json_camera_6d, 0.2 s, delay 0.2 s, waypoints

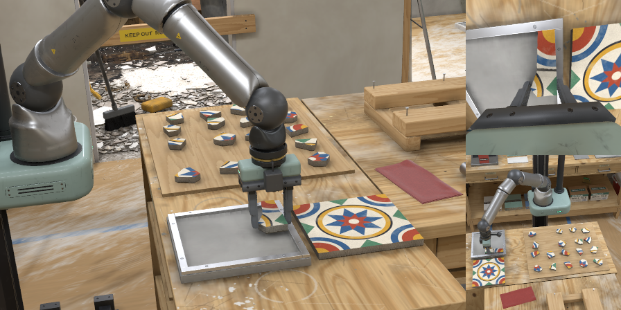R 73 122 1483, 6 92 38, 98 -11 14, 53. Base. Camera 723, -5 -92 -38
{"arm": {"position": [0.073, 0.122, 1.483], "rotation": [-0.168, -0.367, 0.915, 0.984, -0.114, 0.135], "gripper": 0.053}, "base": [0.000, 0.000, 0.000]}

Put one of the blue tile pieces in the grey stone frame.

{"arm": {"position": [0.075, 0.126, 1.486], "rotation": [-0.167, -0.366, 0.916, 0.984, -0.112, 0.135], "gripper": 0.043}, "base": [0.000, -0.001, 0.000]}
